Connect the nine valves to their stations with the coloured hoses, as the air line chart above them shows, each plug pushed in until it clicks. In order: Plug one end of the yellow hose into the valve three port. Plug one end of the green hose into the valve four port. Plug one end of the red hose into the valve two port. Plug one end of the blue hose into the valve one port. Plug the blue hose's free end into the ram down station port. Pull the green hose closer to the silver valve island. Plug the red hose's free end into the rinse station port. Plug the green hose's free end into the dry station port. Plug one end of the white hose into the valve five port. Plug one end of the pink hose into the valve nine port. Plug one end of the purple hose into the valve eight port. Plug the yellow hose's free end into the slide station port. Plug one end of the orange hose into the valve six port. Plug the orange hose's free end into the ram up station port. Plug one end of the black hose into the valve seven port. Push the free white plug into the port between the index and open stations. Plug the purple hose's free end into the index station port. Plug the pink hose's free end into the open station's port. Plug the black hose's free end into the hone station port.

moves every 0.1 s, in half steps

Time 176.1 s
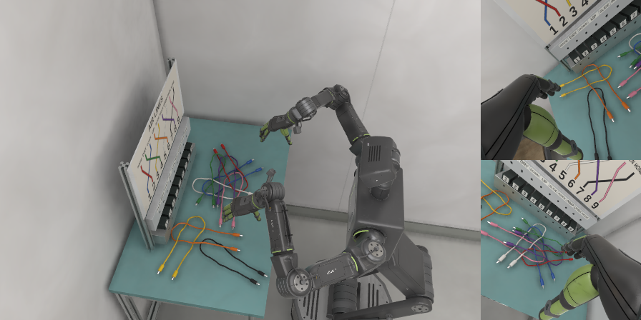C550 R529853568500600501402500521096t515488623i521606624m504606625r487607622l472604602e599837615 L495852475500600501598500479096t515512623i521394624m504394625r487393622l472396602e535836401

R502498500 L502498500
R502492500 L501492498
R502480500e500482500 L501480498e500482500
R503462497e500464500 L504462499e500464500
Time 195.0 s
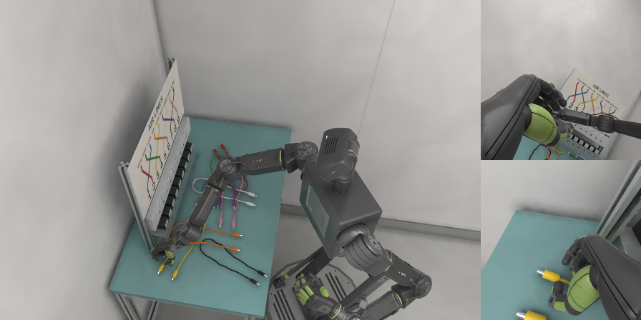C550 R409933469482590460409500542017t517525606i517570608m506544575r490541566l479539560e482862536 L550874425459492591577551539029t515475625i521431625m504431625r488431622l473429609e652894427

R496526489
R499524496
R501520502
R500514500
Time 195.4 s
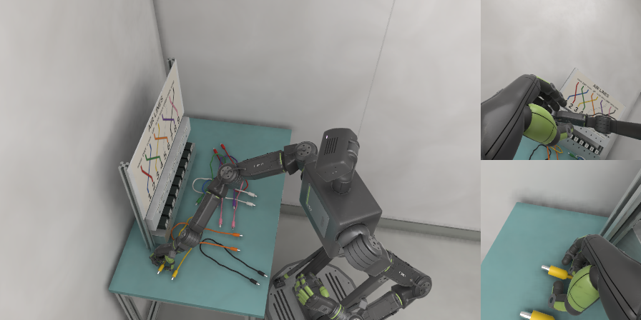C550 R408939467482591462409500542017t517525606i517570608m506544575r490541566l479539560e483865531 L550874425459492591577551539029t515475625i521431625m504431625r488431622l473429609e652894427

R501506502
Ri500500501
R502504501502500499500
hold
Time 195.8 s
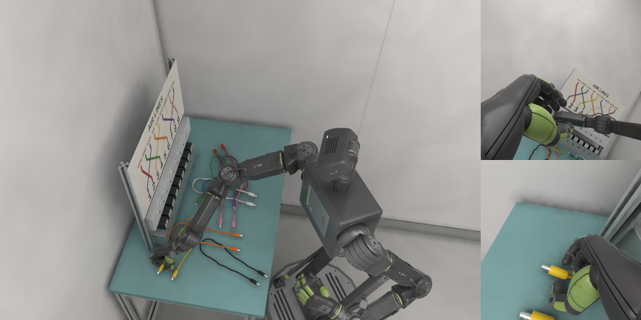C550 R408939467482591462409500542016t517525606i517569607m506544575r490541566l479539560e483866530 L550874425459492591577551539029t515475625i521431625m504431625r488431622l473429609e652894427

Rt500499501i499500501
Rt500504501i500496501
hold
R502502501t500504500i500495500
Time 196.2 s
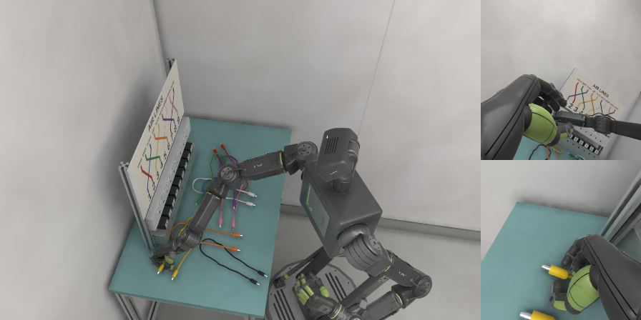C550 R408939467482591462409500542013t518527607i517566608m506544575r490541566l479539560e483866530 L550874425459492591577551539029t515475625i521431625m504431625r488431622l473429609e652894427

Rt500503500i501495500
R501500502i501495500
Rt500502500i501495500
Rt500503500i500495500
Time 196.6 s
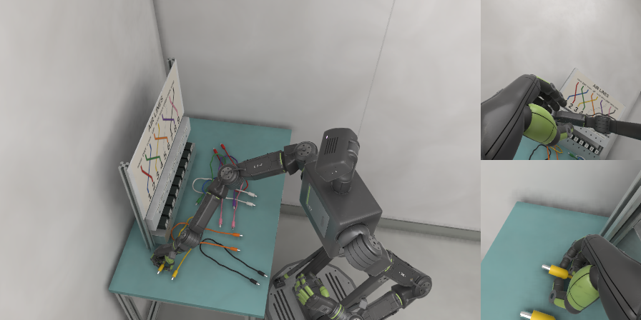C550 R408939467482591462409500542007t518530606i518561608m506544575r490541566l479539560e483865530 L550874425459492591577551539029t515475625i521431625m504431625r488431622l473429609e652894427

Rt500503500i500495500
Ri499500500
Rt501508495i502492495m500500498r500500499l500500499
Rt502518490i504483489m500500497r500500497l500500497
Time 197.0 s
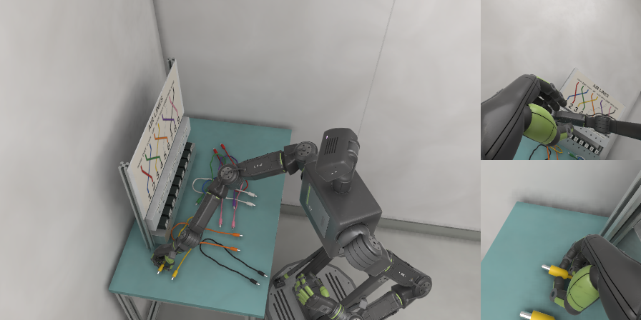C550 R408939467482591462409500542004t518532607i518559608m506544575r490541566l479539560e483865530 L550874425459492591577551539029t515475625i521431625m504431625r488431622l473429609e652894427

Rt502521487i504480486m500500497
Rt502518491i504483490m500500497r500500497l501500497
R502492501t501513493i503487493m500500497r500500497l501501497
R502482501t501511495i502488495m500500497
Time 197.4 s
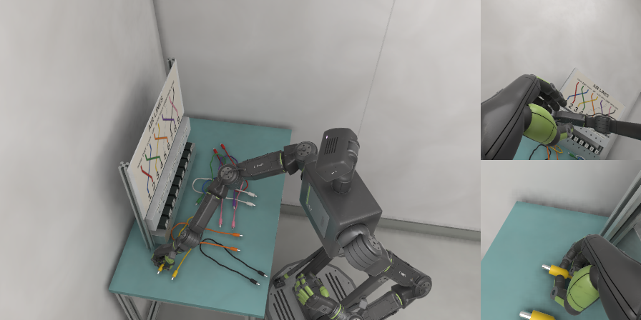C550 R408939467482591463409500542002t518534606i518557607m507544570r490540562l479539556e483865531 L550874425459492591577551539029t515475625i521431625m504431625r488431622l473429609e652894427

R500470500i502488494m500500497r500500497l500500498
R500462500m500500497r500500497l500500498
R502456501
R501450502m500500497r500501497l500501498
